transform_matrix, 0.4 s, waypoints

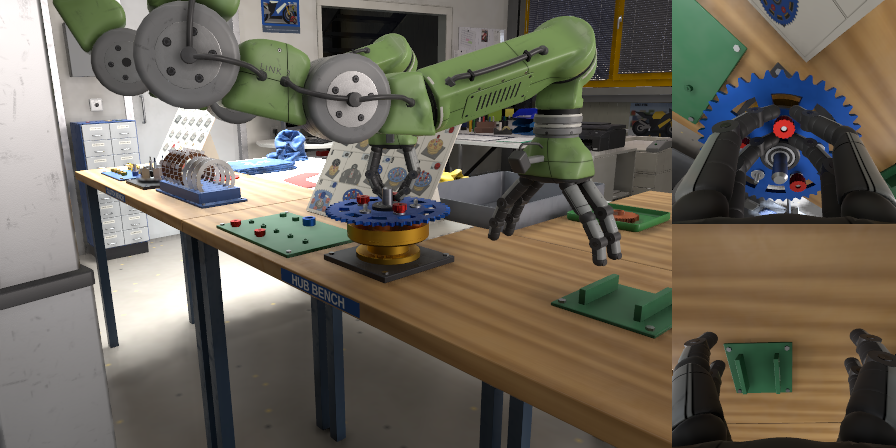R 459 -402 960, 0 0 -100, 16 99 0, 126, tips 19 -81 143, 18 80 143, -18 81 143, -18 -81 143. L 569 -40 974, 0 0 -100, 52 -85 0, 10, tips 19 13 147, 18 -13 147, -18 -13 147, -18 13 147. Base. Camera -272 -695 1183, 70 67 -25, 69 -72 -3
right matrix: -0.987 0.163 0.000 0.459 0.163 0.987 -0.005 -0.402 -0.001 -0.005 -1.000 0.960; gripper: 0.126; thumb: 0.019 -0.081 0.143; index: 0.018 0.080 0.143; middle: -0.018 0.081 0.143; ring: -0.018 -0.081 0.143
left matrix: 0.854 0.520 0.003 0.569 0.520 -0.854 0.005 -0.040 0.005 -0.003 -1.000 0.974; gripper: 0.010; thumb: 0.019 0.013 0.147; index: 0.018 -0.013 0.147; middle: -0.018 -0.013 0.147; ring: -0.018 0.013 0.147
base: 0.000 0.000 0.000

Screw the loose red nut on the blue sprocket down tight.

right matrix: -0.987 0.163 0.000 0.459 0.163 0.987 -0.005 -0.402 -0.001 -0.005 -1.000 0.961; index: 0.018 0.081 0.142; ring: -0.018 -0.080 0.143
left matrix: 0.412 0.911 -0.003 0.568 0.911 -0.412 0.007 -0.040 0.005 -0.006 -1.000 0.979; thumb: 0.018 0.013 0.147; index: 0.018 -0.012 0.146
